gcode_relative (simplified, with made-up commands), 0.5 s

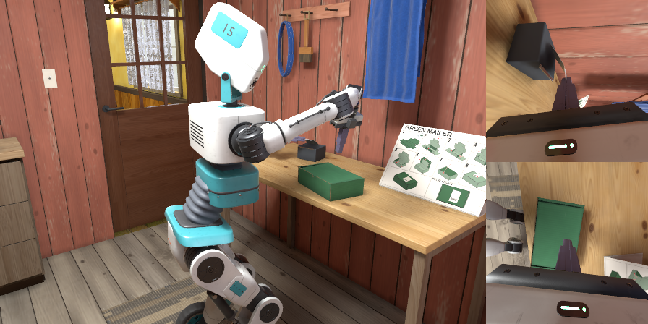R 565 16 938, 0 26 -97, 100 1 0, 0. L 641 436 887, 89 -44 -11, 15 6 99, 0. Base. Camera -404 -1256 1357, 36 89 -29, 92 -38 -1

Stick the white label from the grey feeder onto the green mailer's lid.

T1 G91 G1 X0.0 Y0.0 Z0.0 A0.0 B0.0 C0.0 S0.1
T2 G91 G1 X-64.8 Y-112.4 Z26.4 A1.5 B-3.0 C-6.3 S0.2
